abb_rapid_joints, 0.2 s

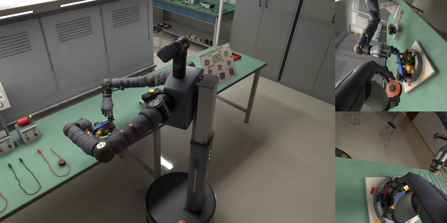R joints 59 13 -59 70 88 -87 -71, 518 15 884, 0 0 -100, -48 88 -1, 34, tips 15 22 124, 24 71 125, 6 72 125, -10 40 66, -21 39 60. L joints 62 68 -73 94 134 -50 -111, 541 263 942, 49 -28 -83, 21 96 -20, 33, tips 15 -22 124, 24 -70 125, 6 -71 125, -10 -43 56, -22 -41 51. Torso joints 703. Base. Camera -389 1216 1997, 31 -75 -59, -92 -39 1
T_ROB_R: MoveAbsJ [59.2,12.5,-59.3,69.8,88.3,-86.5,-70.7], vmax, fine, tool0;
T_ROB_R: g_MoveTo 34.2;
T_ROB_R: Set_thumb [15.1,22.1,124.3];
T_ROB_R: Set_index [23.9,71.1,125.2];
T_ROB_R: Set_middle [6.1,71.5,125.4];
T_ROB_R: Set_ring [-9.8,39.9,65.7];
T_ROB_R: Set_little [-21.1,38.6,59.8];
T_ROB_L: MoveAbsJ [61.7,68.4,-73.2,93.5,133.9,-49.8,-111.3], vmax, fine, tool0;
T_ROB_L: g_MoveTo 33.2;
T_ROB_L: Set_thumb [14.8,-22.4,124.3];
T_ROB_L: Set_index [23.6,-70.3,125.0];
T_ROB_L: Set_middle [6.1,-71.0,124.7];
T_ROB_L: Set_ring [-9.9,-43.0,55.6];
T_ROB_L: Set_little [-21.8,-41.4,50.8];
Set_torso [703.0];
Set_base [0.0,0.0,0.0];

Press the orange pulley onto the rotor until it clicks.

T_ROB_R: MoveAbsJ [59.1,12.5,-59.3,69.9,88.2,-86.3,-70.5], vmax, fine, tool0;
T_ROB_R: g_MoveTo 26.7;
T_ROB_R: Set_thumb [15.1,26.6,124.3];
T_ROB_R: Set_index [23.8,67.6,125.1];
T_ROB_R: Set_middle [6.1,67.0,125.4];
T_ROB_R: Set_ring [-9.9,39.8,65.8];
T_ROB_R: Set_little [-20.7,38.7,59.9];
T_ROB_L: MoveAbsJ [61.7,68.4,-73.2,93.5,134.0,-49.8,-111.4], vmax, fine, tool0;
T_ROB_L: g_MoveTo 18.3;
T_ROB_L: Set_thumb [17.0,-43.4,118.5];
T_ROB_L: Set_index [22.9,-60.6,123.3];
T_ROB_L: Set_middle [5.8,-61.5,121.4];
T_ROB_L: Set_ring [-10.1,-42.8,55.7];
T_ROB_L: Set_little [-21.2,-41.0,51.2];
Set_base [0.2,0.0,0.0];
